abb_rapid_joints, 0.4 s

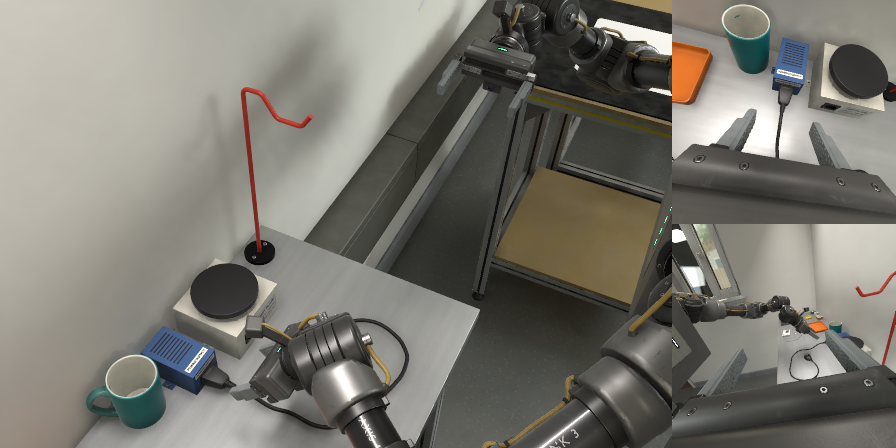R joints 47 42 -24 123 -51 21 -103, 453 -93 1205, 2 100 -7, 100 -2 2, 110. L joints 48 56 -46 109 -64 -44 -65, 604 382 949, 67 0 -75, 0 -100 0, 75. Torso joints 770. Camera 208 878 1894, 32 -63 -71, -89 -46 0
T_ROB_R: MoveAbsJ [46.9,42.0,-24.3,123.3,-51.4,21.1,-102.6], vmax, fine, tool0;
T_ROB_R: g_MoveTo 110.0;
T_ROB_L: MoveAbsJ [47.9,56.0,-45.9,109.0,-64.5,-43.9,-65.1], vmax, fine, tool0;
T_ROB_L: g_MoveTo 74.6;
Set_torso [770.0];

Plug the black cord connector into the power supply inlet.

Stop;
